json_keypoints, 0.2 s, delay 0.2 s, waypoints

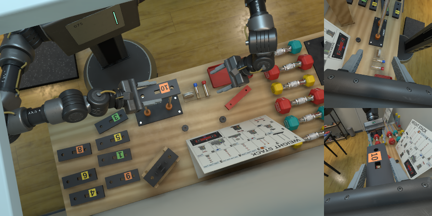R 487 89 391, 14 91 -39, 99 -15 0, 56. L 527 342 286, -10 -63 -77, -99 15 0, 72. Base. Camera 703 11 1311, -16 8 -98, 42 91 0
{"right": {"points": [470.8, -19.5, 438.7, 449.7, 95.2, 391.3, 524.8, 83.8, 391.5]}, "left": {"points": [538.9, 418.2, 378.3, 481.7, 349.2, 286.2, 572.5, 335.2, 286.2]}, "base": [0.0, 0.0, 0.000]}

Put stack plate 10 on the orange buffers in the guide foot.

{"right": {"points": [471.3, -20.2, 423.0, 454.2, 93.6, 375.6, 519.5, 84.2, 375.5]}, "left": {"points": [537.9, 417.7, 378.9, 480.5, 348.9, 286.7, 571.3, 334.8, 286.6]}}
